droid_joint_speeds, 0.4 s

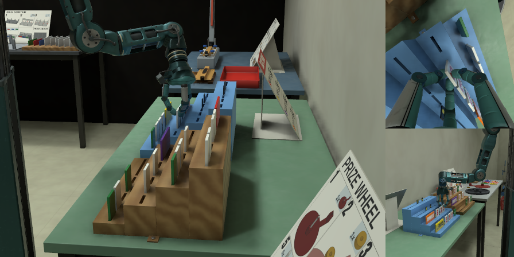R joints -12 8 88 -39 -96 -93, 427 7 115, -2 2 -100, -18 98 3, 10, tips 0 -13 152, 11 6 151, -12 7 153. Torso joints 844. Base. Camera 143 -1437 519, 21 93 -30, 97 -22 -1

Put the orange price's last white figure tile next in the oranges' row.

[0.00, 0.00, -0.01, 0.00, 0.01, 0.01, 0.89, 0.000, -0.012, -0.001, 0.011, 0.004, -0.001, -0.012, 0.006, 0.001, 0.000, 0.000, 0.000, 0.000]
